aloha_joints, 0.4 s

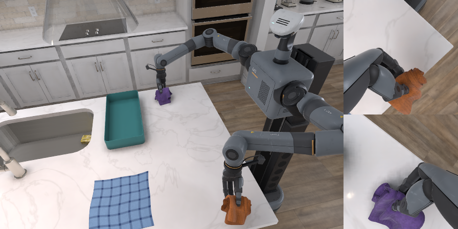R joints 66 83 -81 81 113 -69 100, 578 -424 32, 5 76 -64, -4 -64 -76, 9, tips 16 24 125, 24 49 125, 6 51 124, -13 47 120. L joints 47 107 -58 129 85 -78 -60, 429 458 105, 13 76 -64, 11 63 77, 12, tips 16 -29 124, 25 -58 125, 6 -57 125, -13 -54 122. Torso joints 692. Base. Camera 714 809 899, -12 -74 -66, -98 20 -5
[0.818, 1.865, -1.004, 2.257, 1.480, -1.353, -1.047, 0.12, 0.016, -0.029, 0.124, 0.025, -0.058, 0.125, 0.006, -0.057, 0.125, -0.013, -0.054, 0.122, 1.151, 1.445, -1.414, 1.415, 1.972, -1.203, 1.742, 0.10, 0.016, 0.024, 0.125, 0.024, 0.049, 0.125, 0.006, 0.051, 0.124, -0.013, 0.047, 0.120, 0.692, 0.000, 0.000, 0.000]

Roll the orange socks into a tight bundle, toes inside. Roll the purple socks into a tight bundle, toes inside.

[0.752, 1.813, -1.047, 2.320, 1.360, -1.311, -0.928, 0.00, 0.022, -0.067, 0.108, 0.023, -0.038, 0.117, 0.006, -0.044, 0.120, -0.013, -0.050, 0.121, 1.151, 1.448, -1.413, 1.417, 1.973, -1.202, 1.742, 0.01, 0.021, 0.067, 0.108, 0.022, 0.028, 0.114, 0.006, 0.040, 0.120, -0.013, 0.044, 0.119, 0.692, 0.000, 0.000, 0.000]
